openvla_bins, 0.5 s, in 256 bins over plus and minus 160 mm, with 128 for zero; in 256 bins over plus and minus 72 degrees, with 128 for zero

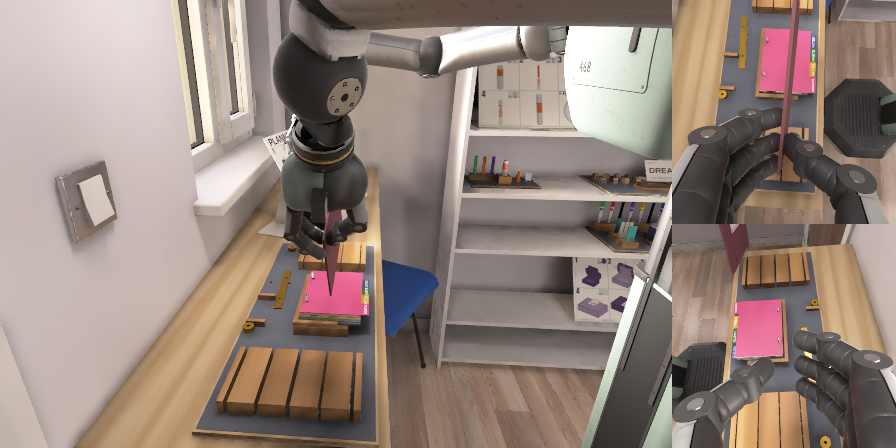R -52 -118 816, -6 92 -39, -100 -3 6, 16, tips 0 -17 144, 23 16 146, 0 16 147, -23 16 147. L -11 15 520, 1 59 81, 99 8 -7, 0, tips 0 6 144, 23 -8 146, 0 -8 146, -23 -7 146. Base. Camera 455, 0 -92 -38

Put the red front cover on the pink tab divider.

128 128 128 128 128 128 32 128 128 128 128 128 128 128 128 128 128 128 128 139 110 197 137 113 167 0 128 128 128 128 128 128 128 128 128 128 128 128 128 128 128
